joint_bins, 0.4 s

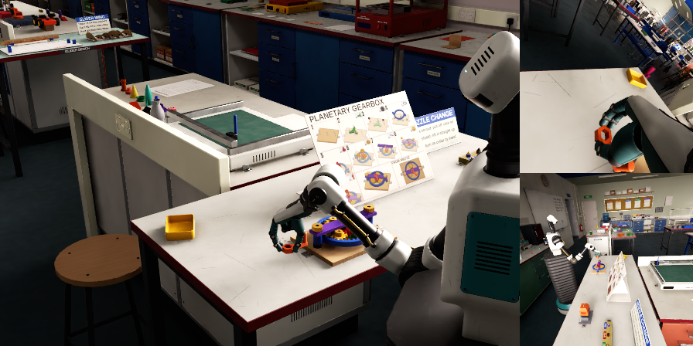R joints 21 10 110 12 -94 1, 511 -269 78, 0 0 -100, 100 7 0, 24, tips 16 27 124, 24 66 125, 6 66 125, -10 43 56, -22 42 51. Torso joints 419. Base. Camera -68 1057 885, 41 -83 -38, -90 -43 -3

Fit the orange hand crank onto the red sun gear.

122 151 141 116 117 181 22 128 128 128 128 128 128 128 128 128 128 128 128 128 128 128 128 128 128 128
